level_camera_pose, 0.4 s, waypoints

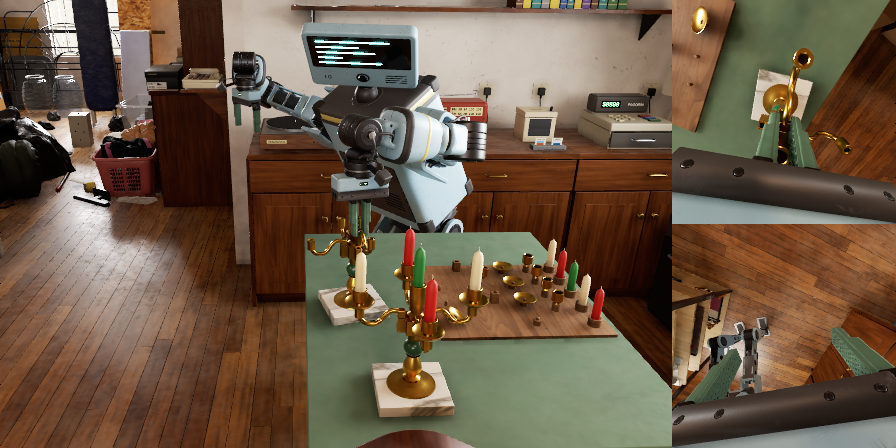R -296 468 2028, 0 100 0, -63 0 78, 110. L 57 495 1183, 2 100 -6, -95 0 -30, 12. Base. Camera 702, 0 38 93, 100 -1 0
R426617757500600500437500578110 L514624546502600494405500470012 B500500500

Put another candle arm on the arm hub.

L514626546501600493405499470000
